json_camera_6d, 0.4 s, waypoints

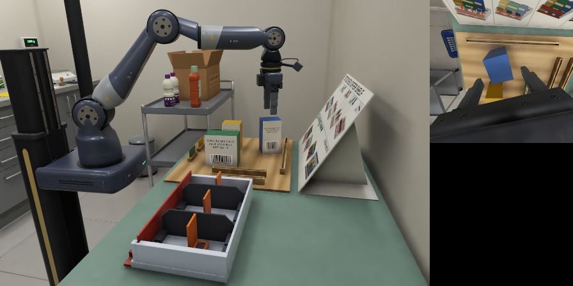R 187 -118 1045, 3 95 32, 8 32 -94, 79. Base. Camera 1254, -3 -95 -32
{"arm": {"position": [0.187, -0.118, 1.045], "rotation": [0.996, -0.053, 0.068, 0.081, 0.318, -0.945], "gripper": 0.079}, "base": [0.000, 0.000, 0.000]}

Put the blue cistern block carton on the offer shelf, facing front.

{"arm": {"position": [0.192, -0.113, 1.055], "rotation": [0.998, -0.046, 0.051, 0.063, 0.319, -0.946], "gripper": 0.079}, "base": [0.000, 0.000, 0.000]}
